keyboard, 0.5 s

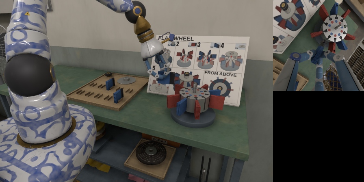R 92 255 679, 39 92 -7, -26 4 -96, 6, tips 0 -16 146, 7 6 144, -5 7 144. Base. Camera 411, -2 43 90, 100 5 0

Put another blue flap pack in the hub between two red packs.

> d26 f3 s19 i1 e6 l2 x6
